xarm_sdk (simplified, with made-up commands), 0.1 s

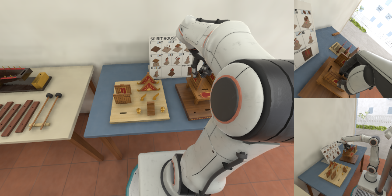R 534 -182 164, -1 0 -100, 9 -100 0, 3, tips 21 54 177, 33 78 178, 8 77 178, -14 61 80, -31 59 72. Base. Head -4 51. Camera 17 151 615, 63 -4 -78, -7 -100 0
arm.set_servo_cartesian([534.4, -181.9, 164.2, 179.9, 0.6, 5.2])
arm.set_gripper_position(18)
arm.move_thumb(21.0, 53.5, 177.3)
arm.move_index(33.3, 78.2, 177.6)
arm.move_middle(8.3, 77.3, 178.1)
arm.move_ring(-14.2, 61.0, 79.8)
arm.move_little(-31.0, 59.2, 72.2)
base.move(0.0, 0.0, 0.0)
head.move(-4.0, 50.9)

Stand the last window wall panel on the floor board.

arm.set_servo_cartesian([534.2, -181.8, 164.4, 179.9, 0.7, 5.2])
arm.set_gripper_position(24)
arm.move_thumb(21.0, 52.3, 177.3)
arm.move_index(33.2, 79.3, 177.7)
arm.move_middle(8.3, 78.4, 178.2)
arm.move_ring(-14.6, 60.6, 79.9)
arm.move_little(-30.3, 58.8, 72.6)
base.move(0.0, -0.1, 0.0)
